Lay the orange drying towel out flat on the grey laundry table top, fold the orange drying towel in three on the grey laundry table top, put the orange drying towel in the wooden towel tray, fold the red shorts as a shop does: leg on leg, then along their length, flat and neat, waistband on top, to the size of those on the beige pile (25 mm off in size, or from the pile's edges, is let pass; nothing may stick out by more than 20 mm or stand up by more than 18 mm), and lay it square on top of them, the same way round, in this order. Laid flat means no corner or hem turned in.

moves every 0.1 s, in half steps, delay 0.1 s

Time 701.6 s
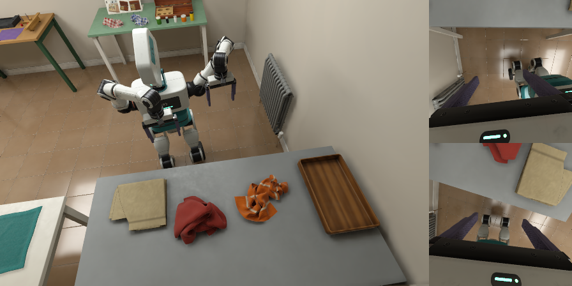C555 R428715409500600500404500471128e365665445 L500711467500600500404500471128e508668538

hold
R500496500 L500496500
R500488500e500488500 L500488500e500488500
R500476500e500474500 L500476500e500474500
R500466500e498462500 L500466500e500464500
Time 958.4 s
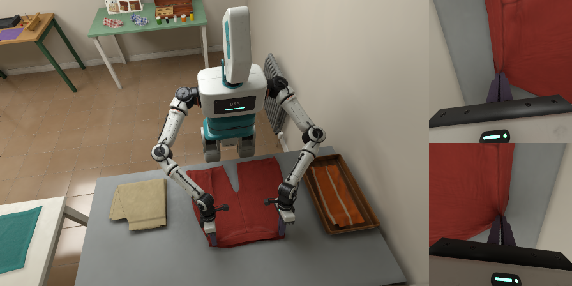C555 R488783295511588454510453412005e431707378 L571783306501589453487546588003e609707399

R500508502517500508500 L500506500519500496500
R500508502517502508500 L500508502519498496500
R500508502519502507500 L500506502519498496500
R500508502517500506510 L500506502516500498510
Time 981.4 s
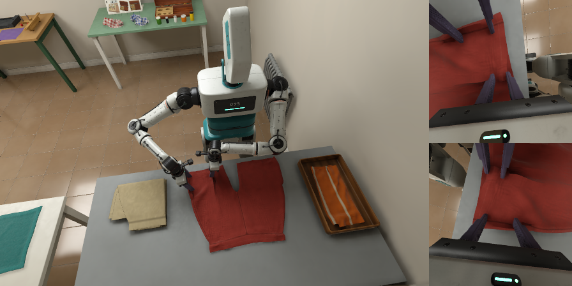C555 R453786377525597506525500403075e386717428 L482784392486599498487500599032e567714393

L500466482
L501470480
L502482466
L504494450
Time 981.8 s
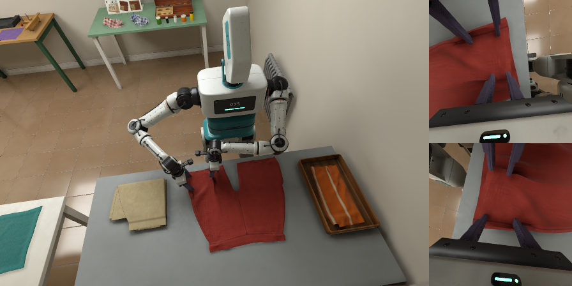C555 R453786377525597506525500403075e386717428 L483778388486599498487500599032e567711392

L507500444
L509502449
L509514465
L508526485
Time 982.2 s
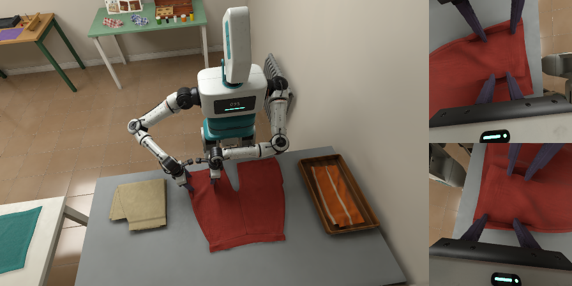C555 R453786377525597506525500403075e386717428 L484779377486599498487500599032e568710391

L507532495
L506532497
L504520497
L502504500
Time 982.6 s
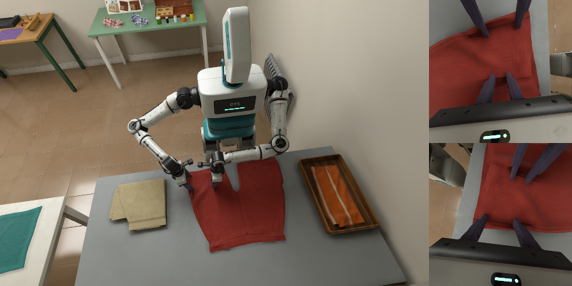C555 R453786377525597506525500403075e386717428 L486785376486599498487500599032e568713392

L502480502
L507458505e511478491
L509450507e513470490
L507454507
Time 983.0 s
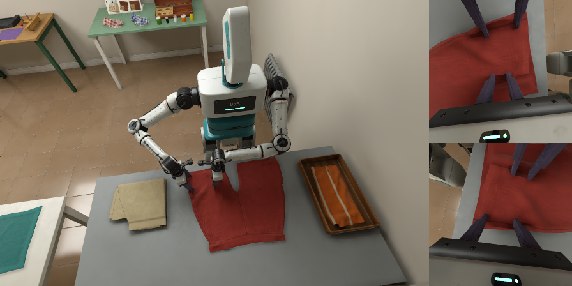C555 R453786377525597506525500403075e386717428 L487779376486599498487501599032e570711391

L503472504
L502490502
hold
hold
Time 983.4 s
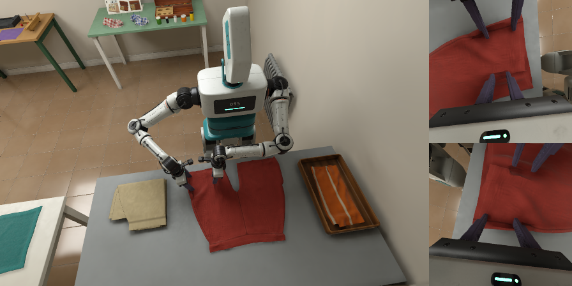C555 R453786377525597506525500403075e386717428 L488774377486599498487500599032e571707390

R503484492500494502493 L511498507502488498509
R506466485499488504490 L520494517506478499519
R506458483498488504500 L526490519506474499500
R506458483498488504500 L526490519506472497528
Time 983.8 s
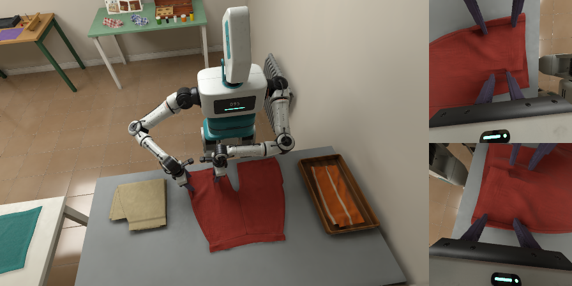C555 R454780375522597507531500405072e388718424 L491773380487599499474497596051e574708390

R506458483499488504488 L526492519506472497500
R509460479498486504492 L524492519506474497509
R527472461491480505500 L526492519506474497500
R546484441487474504497 L526492519508472497510
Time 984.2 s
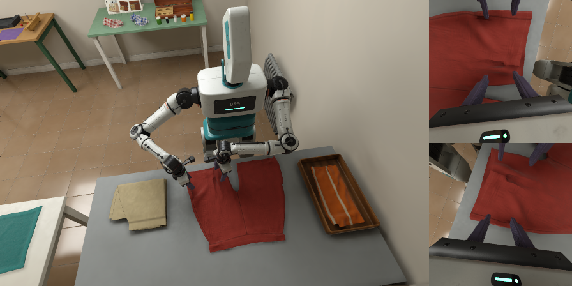C555 R456772370519598507540499408057e390719419 L496771384489599501457495590070e577708391

R555488430485472506500 L524492519508472497500
R555488430483472506497 L524492519506474497505
R555488430483472504500 L518496518504472497500
R555490430483472504497 L514502518505468495506
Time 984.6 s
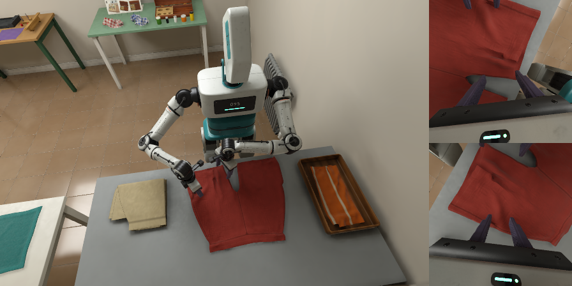C555 R468770356514599500559491420051e403724405 L501769388491600504439491578085e582710391

R553490430481472506500 L512506518505468495500
R553488430481470506497 L512506518505468495505
R555488430483470504500 L512506518504468497500e506506503
R555488430483472504497 L510504517502468496506e506502501
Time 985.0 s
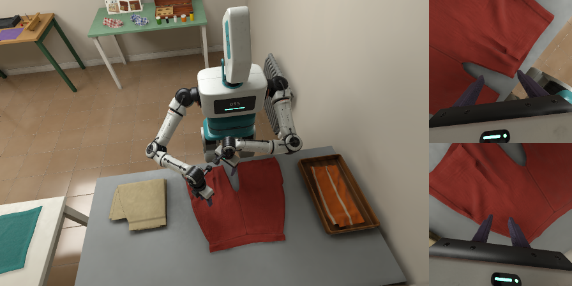C555 R480767340511599490576485436045e416723394 L504771392493600505421492560096e583712392

R555488430481472504500 L510504517503466494500
R557490433481472504500 L512504518505466495505
R560502443485472506500 L512506518505468495500
R565512452487472510500 L512506518504468497506
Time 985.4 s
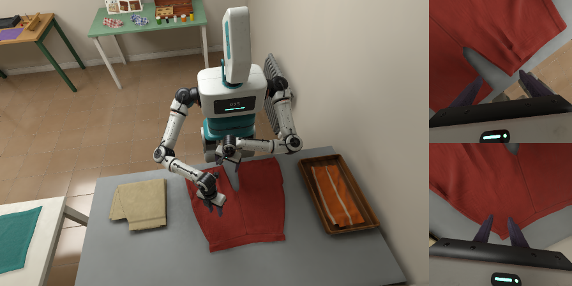C555 R493765326511598481588482456042e428720385 L506772396496600506408494538107e584713393

R568518454489472511500 L512506518504468497500
R570518457489472511500 L512506516505468495505
R570518457489472511500 L510506517503468494500
R570518457489472511500 L510504519503466494506
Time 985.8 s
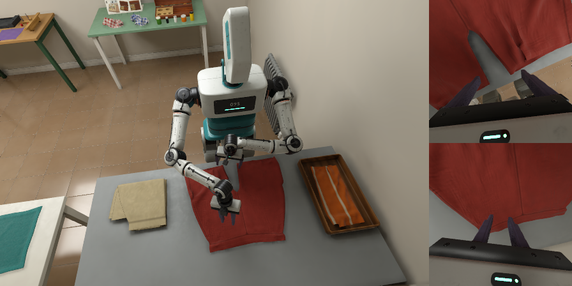C555 R509769314507597475597488481042e447716378 L509773400498600508401497511118e585716394

R570518457489472511500 L512504518505466495500
R570520457489472511500 L510504515504470497500
R570520455489470511500 L507504511502482498500
R566518458491472509500
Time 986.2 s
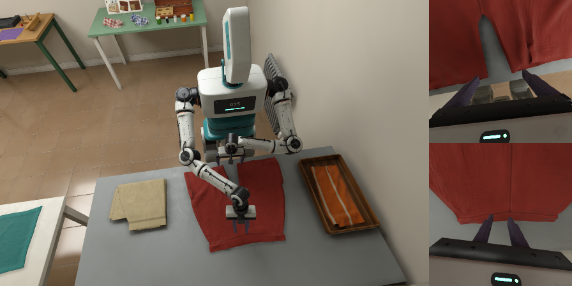C555 R523773306504595469600496500042e461712377 L511774403498599510400499490124e586719395

R540512475493484505500
R513504492
hold
hold
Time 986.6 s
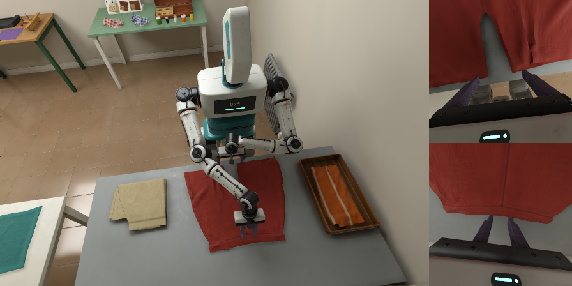C555 R530774301504594466599500511042e475708378 L511774403499599510401500489124e586719396

hold
hold
R500502502
hold
hold
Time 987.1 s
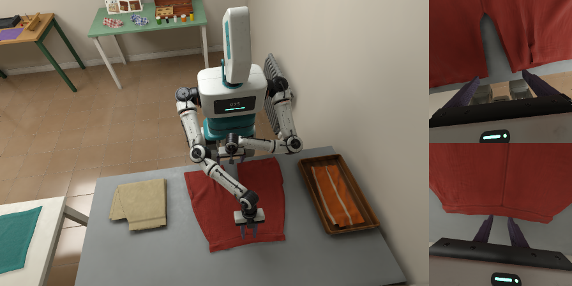C555 R530775301504594466599499511042e475708378 L511774403499599510401500490124e586719396

hold
R498514498 L502516496
R497530496 L505534493
R497536494 L505540493
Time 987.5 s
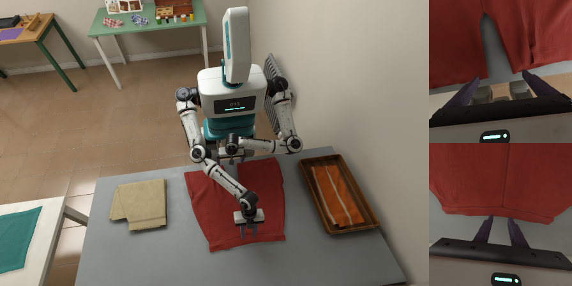C555 R530777301504594466599499510042e475709378 L512776403499599510401500490124e587719396

R497534494 L505538495
R497526496 L502530496
R500518500 L500522498
R500516500 L500516500
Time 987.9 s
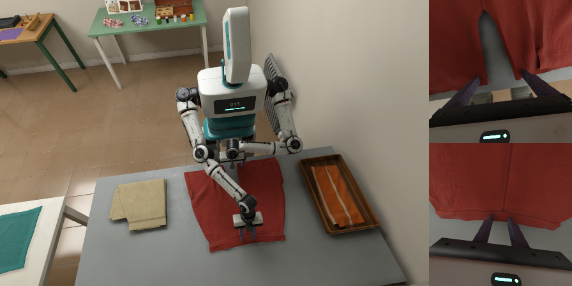C555 R529783300504594466599499511042e478710380 L512784402499599511401500490124e588723398

R500516500 L500514500
R500510500 L500510500
hold
hold
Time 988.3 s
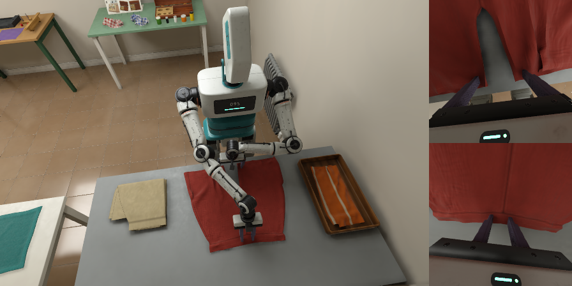C555 R529785300504594466599499511042e479711381 L512786402499599510401500490124e588724399

L500500500500500500490
hold
hold
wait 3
L500500498500500500490
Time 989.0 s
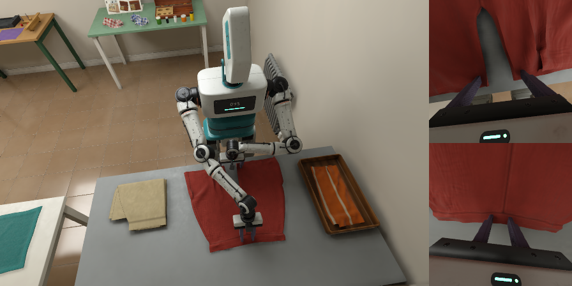C555 R529785300504594466599499511042e479711381 L512786402499599510401500490114e588724399

hold
hold
hold
L500502500500500500490
hold
